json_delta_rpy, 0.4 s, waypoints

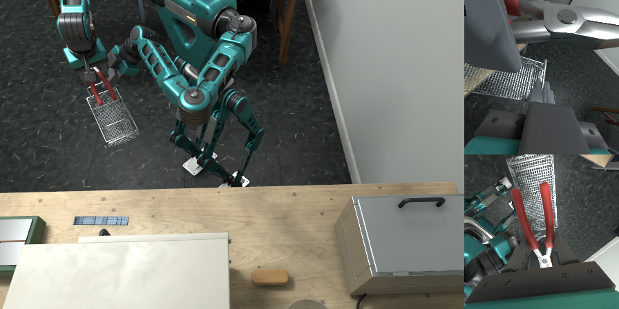R 450 16 238, -8 -28 -96, 96 -28 0, 48. L 407 -39 141, 63 -36 -69, -28 -93 24, 4. Camera 714 815 923, -41 -39 -83, -69 73 0

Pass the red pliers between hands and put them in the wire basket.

{"right": {"position": {"x": 8.0, "y": 26.7, "z": -93.0}, "rotation": {"roll": 0.2, "pitch": 0.1, "yaw": 0.0}, "grip": 0.41}, "left": {"position": {"x": 0.0, "y": 0.3, "z": 0.6}, "rotation": {"roll": 0.2, "pitch": -0.2, "yaw": 0.1}, "grip": 0.00}}
